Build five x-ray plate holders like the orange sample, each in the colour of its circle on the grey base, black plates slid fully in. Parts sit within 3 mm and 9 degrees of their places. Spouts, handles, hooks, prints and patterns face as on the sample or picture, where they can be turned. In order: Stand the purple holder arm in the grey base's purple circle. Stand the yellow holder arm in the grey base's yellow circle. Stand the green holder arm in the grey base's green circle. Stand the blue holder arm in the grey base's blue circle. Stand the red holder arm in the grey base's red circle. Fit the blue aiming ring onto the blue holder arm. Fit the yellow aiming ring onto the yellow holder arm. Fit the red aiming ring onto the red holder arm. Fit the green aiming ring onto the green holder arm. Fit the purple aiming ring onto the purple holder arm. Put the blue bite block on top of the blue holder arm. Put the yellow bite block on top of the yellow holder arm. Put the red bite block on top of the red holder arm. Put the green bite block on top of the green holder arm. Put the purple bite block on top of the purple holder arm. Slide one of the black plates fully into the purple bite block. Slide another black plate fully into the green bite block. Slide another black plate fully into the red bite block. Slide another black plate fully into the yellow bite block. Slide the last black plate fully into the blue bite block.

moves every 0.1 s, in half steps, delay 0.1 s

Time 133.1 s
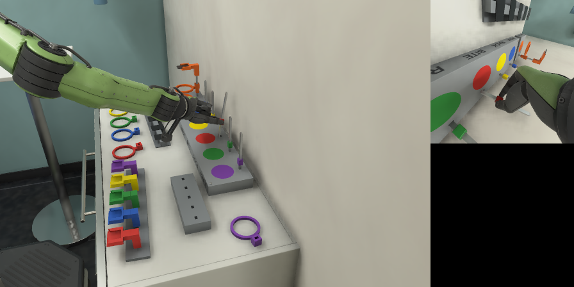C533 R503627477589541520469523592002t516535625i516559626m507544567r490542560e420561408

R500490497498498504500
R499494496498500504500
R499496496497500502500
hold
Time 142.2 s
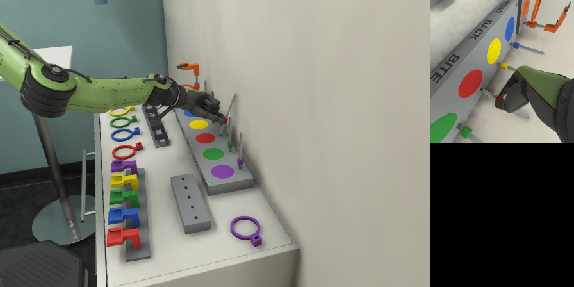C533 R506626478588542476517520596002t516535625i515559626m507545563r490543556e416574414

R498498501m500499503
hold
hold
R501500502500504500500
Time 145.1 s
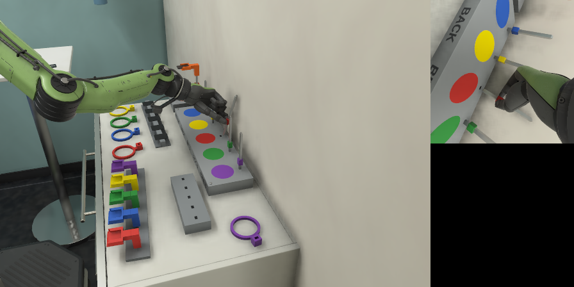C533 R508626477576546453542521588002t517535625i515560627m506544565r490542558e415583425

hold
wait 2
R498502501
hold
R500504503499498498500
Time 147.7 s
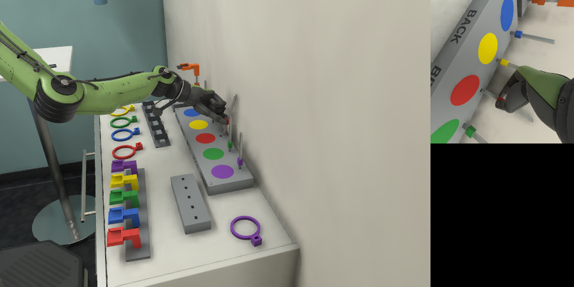C533 R508628479578544455538523589002t516534625i516559626m507545563r490543556e415584426

Rt502507498i501495498m500499501r500499501
Rt501507498m500499502r500499502
Rm500499503r500499503
hold
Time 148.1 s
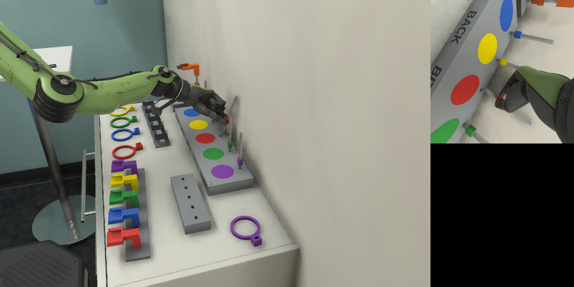C533 R508627479578544455538523589002t517535625i516560626m507544565r490542558e415584425

hold
hold
R497498500497502500500
R496500498496504501500
R496500498496504501500
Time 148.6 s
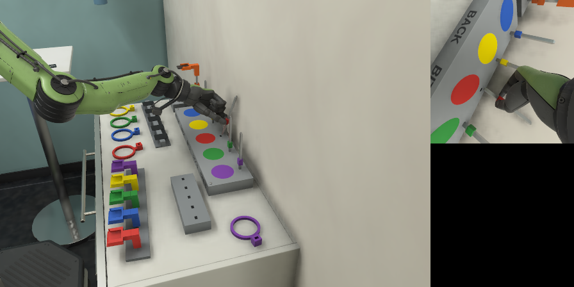C533 R508627479577544454539524589002t517535625i516560626m507544566r490542559e415584426

R498502497497506502500
R498502497497508502500
R500504497497508502500
R503506500500506503500
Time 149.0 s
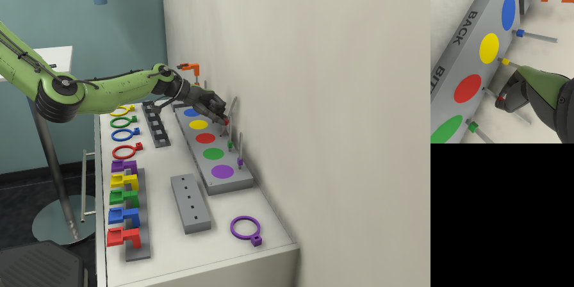C533 R507628478574544450542527587002t517535625i516560626m507544566r490542559e415585427

R503506500500506503500
R500506500t501507498i501493498m500500501
R500506500t501508498i501492498
Rt501509498i501491498m500500499r500500499
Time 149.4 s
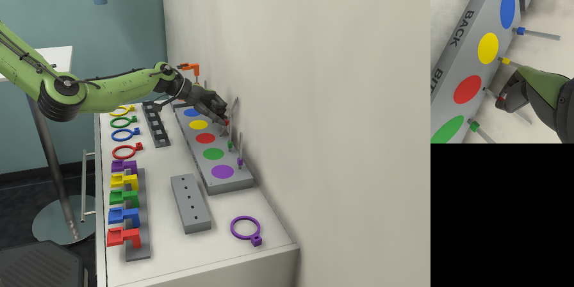C533 R507628478572545447545529585002t516535625i516560626m507544567r490542559e415586430

Rt502511497i501490498
Rt502512496m500500497r500501498
Rt502513496i502489496m500501498r500501498
Rm500501498r500501498
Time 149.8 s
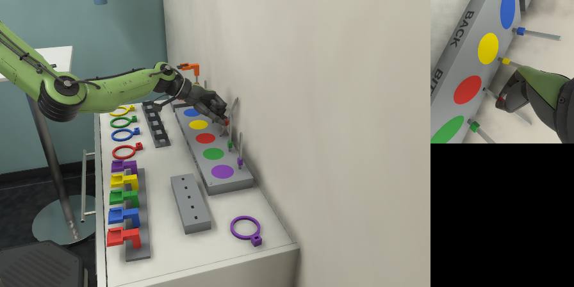C533 R507628478572545447544529585002t516535625i516559626m507544565r490543558e415586430

hold
R500502500m500500499
R500500500
R499496498
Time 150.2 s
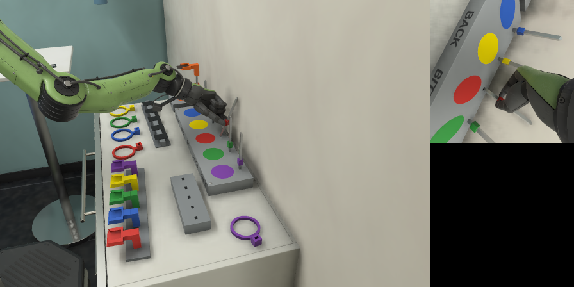C533 R507628478572545447545529585002t516535625i516559626m507545563r490543556e415586430

R497494500499502498500
R497494500t501509497i501492498
R496494501t501506498i501494499m500500501r500499501
Rt501507498m500499503r500499502
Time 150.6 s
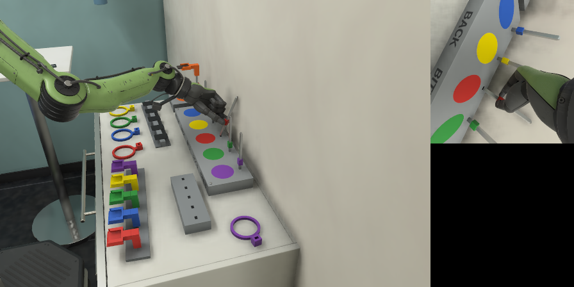C533 R507627478571545446545529584002t516535624i516560626m507545563r490543556e415586429

Rr500499503
R500500500t501506499m500499503
hold
hold
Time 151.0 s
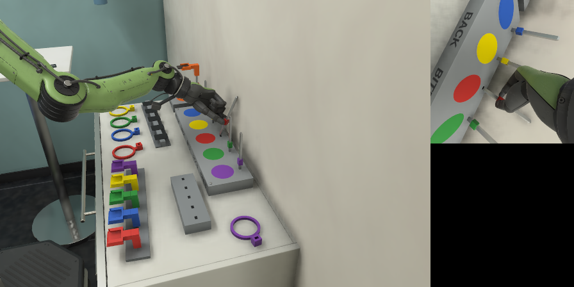C533 R507627477571545446545529584002t516535625i516560627m507544567r490542559e415585429

hold
R492498496
R485494493
R478490489
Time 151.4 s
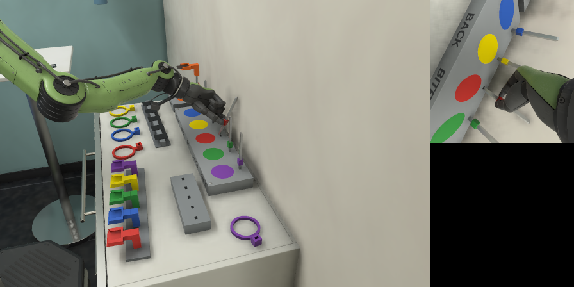C533 R506627477571545446545529584002t517535625i516560627m507544567r490542559e415585428

R471490486
R468488486499502498500
R466488487
R468490486
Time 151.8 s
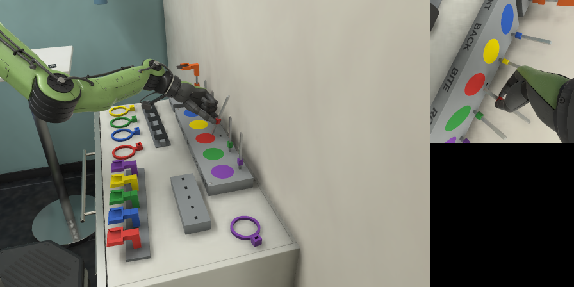C533 R500624474571544446546529584002t517535625i516560627m507544567r490542559e415582422

R470490485499500498500
R475492488
R483494493497502500500
R491498497
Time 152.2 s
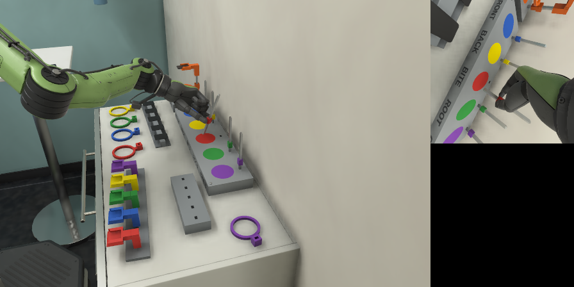C533 R494622471572543445546529584002t517535625i516560627m507544567r490542559e416576415

hold
hold
hold
hold
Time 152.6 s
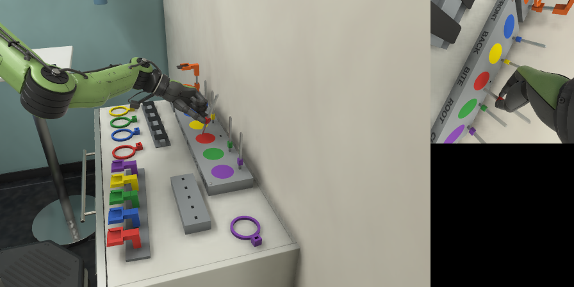C533 R493622471571543444547530583002t517535625i516560627m507544567r490542559e416575414

R498494501
R498480501e503482498
R500464500e502464499
R500456500e502454499
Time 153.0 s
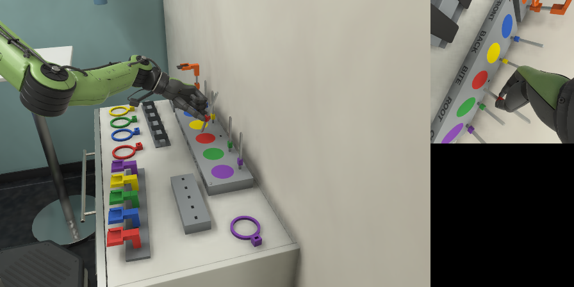C533 R493618471571543444547530583002t517535625i516560627m507544567r490542559e416572414

R500458500e500456500
R500470500e502468499
R500486500
hold
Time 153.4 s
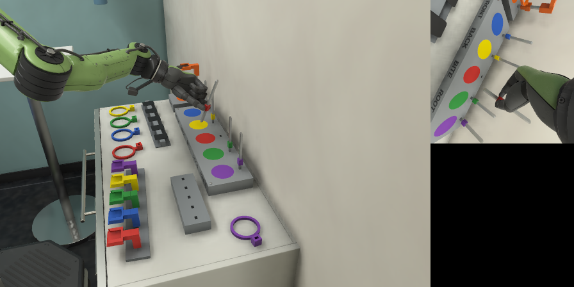C533 R493612471571543445547530583002t517535625i516560627m507544567r490542559e416565414

hold
hold
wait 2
R491506494504494499500
R484514487508490501500
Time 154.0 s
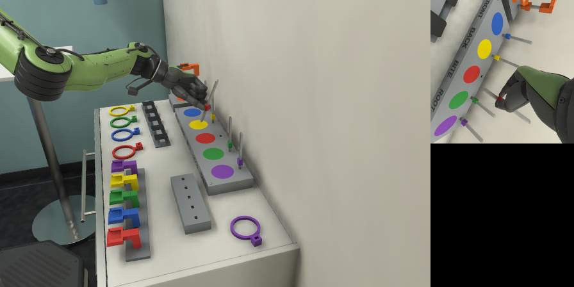C533 R493612471572543445547529583002t517535625i516560627m507544567r490542559e416563413

R476524480509486506500
R471530479511484509500
R469534480511484516500
R472538481512486521500t501508498i501492498
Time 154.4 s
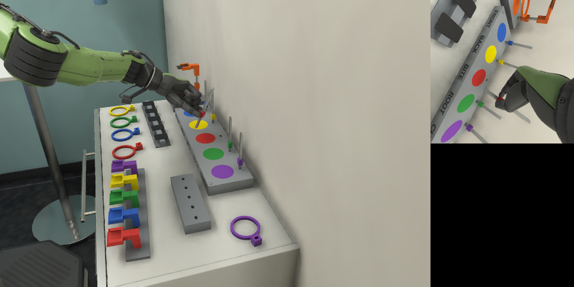C533 R489616467575549455537525589002t517535625i516560627m507544567r490542559e418553407

R473540482511488526500t501509497i501491497
R476542483511492529500t501510497i501490497m500501498r500500499
R478540486513496532500i501489496r500500498
R482536488516498533500t501511496i501488496m500500497
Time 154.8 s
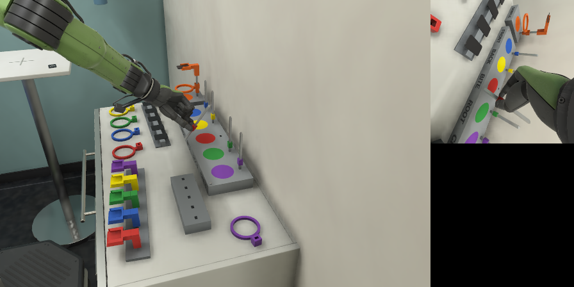C533 R483626464568565466525523594002t517535625i516560626m507544567r490542559e424536409

R486532490517500535500t501512496i502488496m500500498r500501498
R488526489517504535500t501509497i501492497
R486520490516506533500t501510497i501490497
R486516490516508533500t501507498i501493498
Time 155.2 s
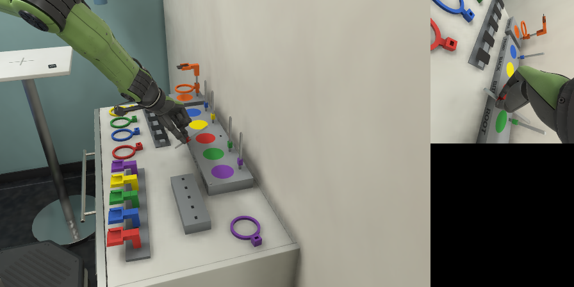C533 R479633462549584476519517597002t517535625i516559626m507544564r490543557e428530413

R485512489516508533500t501506498i501494498m500500502r500499502
R485508486516510533500
R485504486516512533500m499500503r500499502
R484500484514512534500r500500502
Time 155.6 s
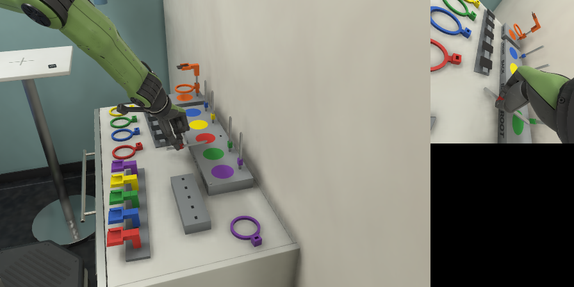C533 R475637460525595484522510597002t517535624i516560626m507544565r490542558e428529414

R483498483514514534500
R482498481514516531500
R481500479517518527500
R481500479517520525500
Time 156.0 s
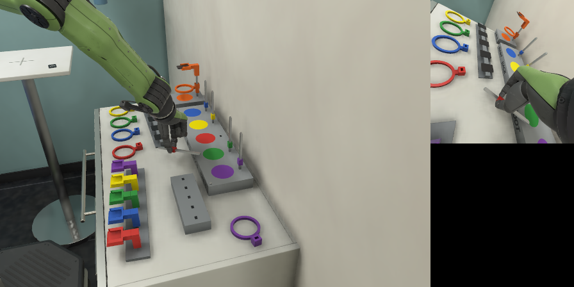C533 R470637456499600494530506595002t517535624i516560626m506544567r490542560e428530413

R484506480520522518500
R488514486521524510500
R494518492518524505500
R498516497513520501500
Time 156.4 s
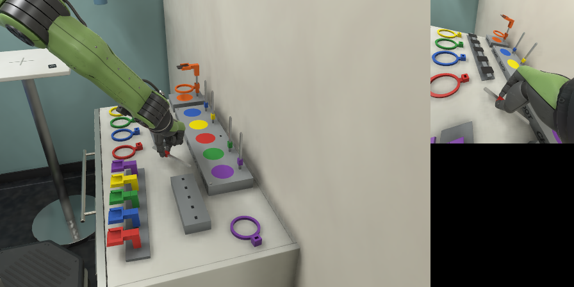C533 R466638453486599510545498589002t517535624i516560626m506544567r490542560e422537406

R500510500507512500500
hold
hold
hold
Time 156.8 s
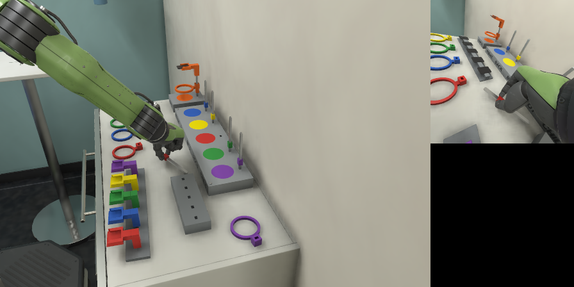C533 R466641453486598517554493584002t517535624i516560626m506544567r490542560e419542402

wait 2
R500502500499500498500
R498506501497500495500
R497510502494502492500
R497512502492502491500t500507499r500499500
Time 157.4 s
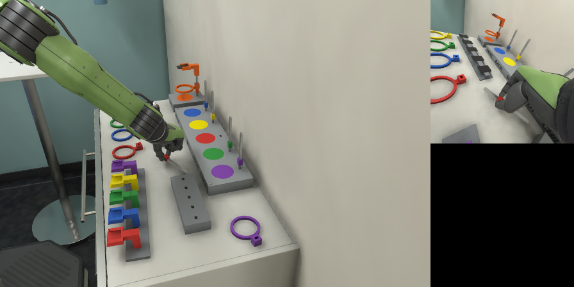C533 R466642453489598516554493584002t517535624i516560626m506544567r490542560e419542402

R498512501493502493500
R498510501497502495500
hold
R500500500499500498500t500505498i500495499
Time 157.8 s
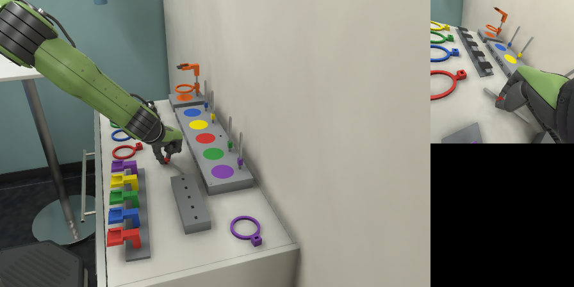C533 R466644453494599512555494583002t516535625i516560626m506544567r490541560e418543402

Rt500502500i500498500
Rt500499500i500501500
Rt500498500i500502499
Rt501497500i500503500
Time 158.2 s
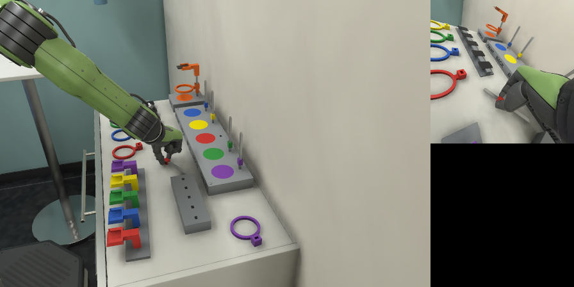C533 R466644453494599511555494584004t516534625i515561626m506544567r490541560e418543402

Rt500496500i499504500
Rt500494500i500505500m500500502r500499503
Rt499496499i500503499r500499504
Rm500500502r500500504
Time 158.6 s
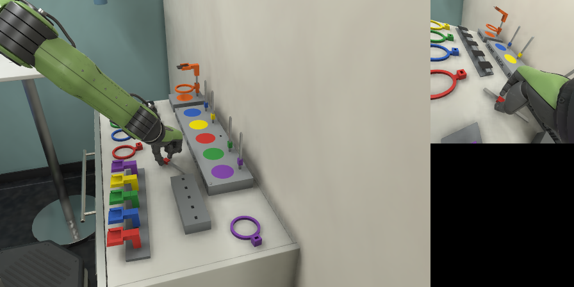C533 R466644453494599511555494584011t516528625i515566626m506544568r490540562e418543402

Rm500500502r500500503
Rm500500502
Rm500500502
R498498501m500500502
R500494500501498502500m500500502
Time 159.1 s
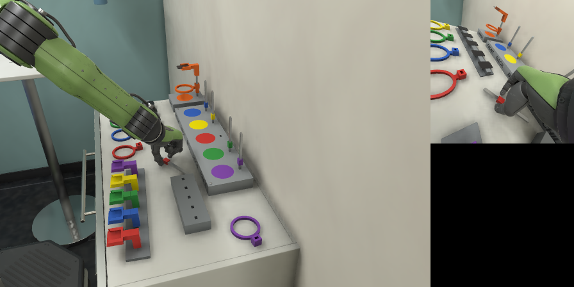C533 R466644453494599511555494584013t515527624i516567625m506544571r490540566e418543402

R502488499502496506500
R503480498501494512500m500500501
R503474498502492513500m500499501
R503478500501492512500
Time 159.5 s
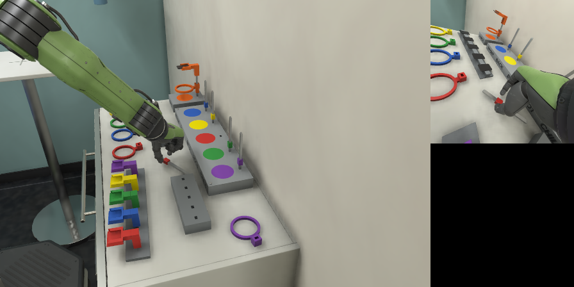C533 R466641453488599512552496585013t515527624i515567625m506544573r490540566e420540403

R502484499500494507500m500500501
R499492498501498504500
R500496500
hold
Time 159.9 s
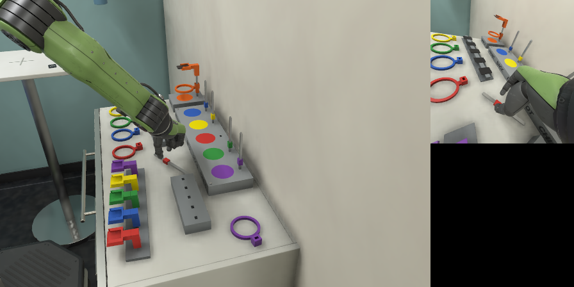C533 R466638452483598512550498587013t515527624i515567625m506544574r490540566e422537405

hold
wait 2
R502490499503502508500
R506480498507504514500
R509470496511506519500
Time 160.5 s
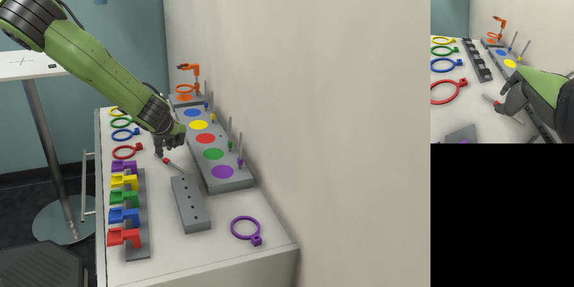C533 R467636452479597514551498586013t515527624i515567625m506544574r490540566e422537406

R511460495513508522500
R510454493515510526500
R508452494515510526500
R507452493515510526500
